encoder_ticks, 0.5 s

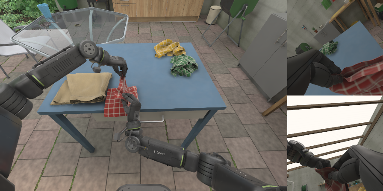R joints 25 9 -74 87 -102 -71 161, 481 88 922, 80 58 14, 29 -59 75, 0, tips 11 31 105, 14 43 105, 3 42 106, -11 38 102, -23 40 92. L joints 73 37 -71 77 101 -54 -37, 613 101 930, 7 -16 -98, -39 90 -17, 0, tips 13 -32 105, 22 -40 105, 3 -41 107, -11 -39 103, -23 -39 92. Torso joints 678. Base. Head 0 50. Camera 131 1 1344, 64 0 -77, 0 -100 0
2335,2154,1201,3041,888,1243,3874,0,11,31,105,14,43,105,3,42,106,-11,38,102,-23,40,92,2880,2473,1236,2929,3196,1428,1630,0,13,-32,105,22,-40,105,3,-41,107,-11,-39,103,-23,-39,92,678,0,0,2048,2048,2616

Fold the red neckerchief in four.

2339,2143,1193,3022,880,1247,3859,0,15,51,98,16,31,101,4,35,102,-11,38,102,-23,40,92,2862,2487,1248,2928,3210,1437,1601,0,14,-51,98,17,-31,101,4,-35,103,-11,-39,102,-23,-39,92,678,0,0,2048,2048,2614
